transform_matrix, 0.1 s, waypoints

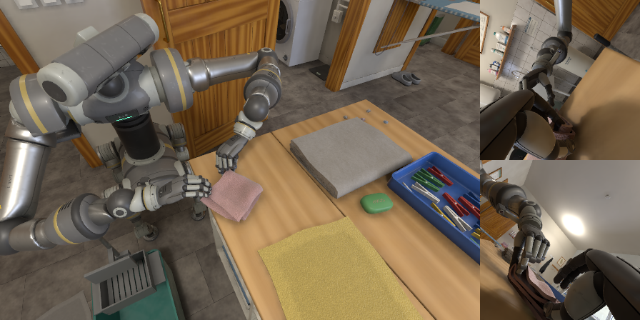R 612 137 39, 21 80 -56, 14 54 83, 28, tips 13 20 104, 17 59 105, 4 60 105, -11 60 102, -23 62 92. L 570 226 23, 37 -16 -92, -12 97 -22, 9, tips 13 -23 105, 13 -55 105, 5 -36 61, -8 -34 54, -18 -33 49. Camera 982 64 563, -60 30 -74, 44 90 0
right matrix: -0.967 0.140 0.214 0.612 0.256 0.543 0.800 0.137 -0.004 0.828 -0.560 0.039; gripper: 0.028; thumb: 0.013 0.020 0.104; index: 0.017 0.059 0.105; middle: 0.004 0.060 0.105; ring: -0.011 0.060 0.102; little: -0.023 0.062 0.092
left matrix: -0.921 -0.122 0.369 0.570 -0.193 0.968 -0.161 0.226 -0.338 -0.219 -0.915 0.023; gripper: 0.009; thumb: 0.013 -0.023 0.105; index: 0.013 -0.055 0.105; middle: 0.005 -0.036 0.061; ring: -0.008 -0.034 0.054; little: -0.018 -0.033 0.049

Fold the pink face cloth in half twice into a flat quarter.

right matrix: -0.970 0.135 0.201 0.615 0.242 0.544 0.804 0.138 -0.001 0.828 -0.560 0.043; thumb: 0.013 0.021 0.104; index: 0.018 0.058 0.105; ring: -0.011 0.058 0.102; little: -0.023 0.059 0.092
left matrix: -0.921 -0.123 0.369 0.570 -0.193 0.968 -0.161 0.226 -0.337 -0.219 -0.915 0.023; gripper: 0.008; thumb: 0.013 -0.024 0.105; index: 0.013 -0.054 0.105; little: -0.018 -0.033 0.048
